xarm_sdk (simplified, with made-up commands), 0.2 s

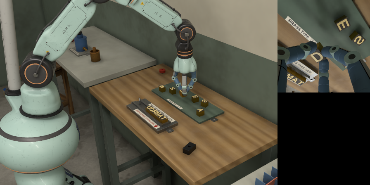R 478 -233 84, 0 0 -100, 29 -96 0, 16, tips 0 -22 146, 4 2 145, -18 11 146. Base. Camera -289 -1203 756, 43 76 -48, 85 -53 -8
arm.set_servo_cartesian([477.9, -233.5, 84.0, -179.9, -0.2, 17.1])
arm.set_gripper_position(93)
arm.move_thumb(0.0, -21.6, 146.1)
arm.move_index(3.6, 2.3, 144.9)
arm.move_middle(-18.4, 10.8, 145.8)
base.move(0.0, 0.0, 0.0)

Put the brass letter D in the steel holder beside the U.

arm.set_servo_cartesian([451.1, -219.7, 84.8, -179.5, 0.1, 34.3])
arm.set_gripper_position(6)
arm.move_thumb(0.0, -16.3, 144.2)
arm.move_index(-0.1, -0.4, 142.3)
arm.move_middle(-13.0, 6.2, 143.0)
base.move(-0.1, 0.0, 0.0)
